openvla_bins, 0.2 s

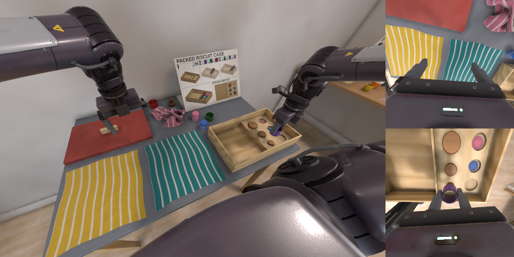R 365 3 559, 0 66 75, 87 -37 33, 37. L -222 -15 465, 0 67 75, 87 -37 33, 110. Base. Head -30 48. Camera 534, 0 -67 -75

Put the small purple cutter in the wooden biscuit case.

134 144 137 128 128 128 79 128 128 128 128 128 128 255 128 128 128 128 128
